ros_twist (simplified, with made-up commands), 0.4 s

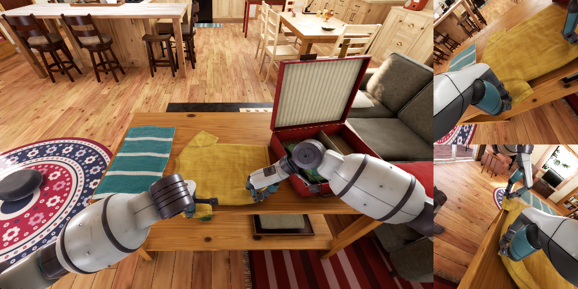R 551 -158 815, 0 2 -100, 2 100 2, 0, tips 21 46 153, 31 64 155, 4 59 154. L 494 93 822, -17 -1 -99, -98 -11 17, 0, tips 21 -47 154, 30 -62 155, 7 -61 154. Base. Head 0 45. Camera 196 0 1448, 71 0 -71, 0 -100 0

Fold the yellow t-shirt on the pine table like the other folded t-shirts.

right_twist: {linear: {x: 0.010, y: -0.004, z: 0.026}, angular: {x: -0.02, y: 0.14, z: -0.02}}
right_gripper: {position: 0.000}
right_thumb: {thumb_x: 0.000, thumb_y: 0.000, thumb_z: 0.000}
right_index: {index_x: 0.000, index_y: 0.000, index_z: 0.000}
right_middle: {middle_x: 0.000, middle_y: 0.000, middle_z: 0.000}
left_twist: {linear: {x: 0.035, y: -0.003, z: 0.062}, angular: {x: -0.02, y: 0.12, z: -0.06}}
left_gripper: {position: 0.000}
left_thumb: {thumb_x: 0.000, thumb_y: 0.000, thumb_z: 0.000}
left_index: {index_x: 0.000, index_y: 0.000, index_z: 0.000}
left_middle: {middle_x: 0.000, middle_y: 0.000, middle_z: 0.000}
cmd_vel: {linear: {x: 0.000, y: 0.000}, angular: {z: 0.000}}
head: {pan: 0.00, tilt: 0.00}
